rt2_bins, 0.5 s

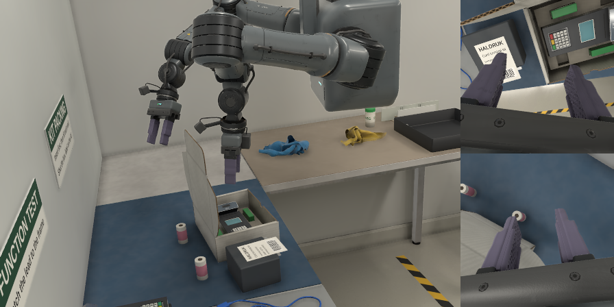R 566 -83 304, 28 48 -83, 82 -58 -5, 42. L 344 119 259, 11 0 -99, -16 -99 -2, 70. Base. Camera 311 1341 797, 3 -93 -37, -100 1 -10

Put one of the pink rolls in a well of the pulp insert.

0 132 144 103 136 123 198 141 178 199 143 118 96 106 66 128 128 128
